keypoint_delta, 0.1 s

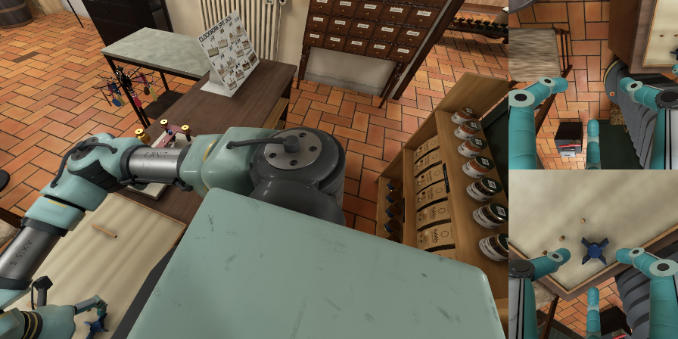R -378 584 -11, 0 100 0, 100 0 -2, 68, tips 0 -42 147, 36 21 146, -36 21 146. L -475 393 -281, 0 100 0, -10 0 100, 75, tips 0 46 146, 39 -23 147, -40 -23 146. Base. Head -71 53. Camera 650, 0 80 60, 100 0 0

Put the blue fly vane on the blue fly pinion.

R500501501505500499496501500t500503500i499499501m501499501 L500500500500500505501500496t500500500i500500500m500500500 B500500500
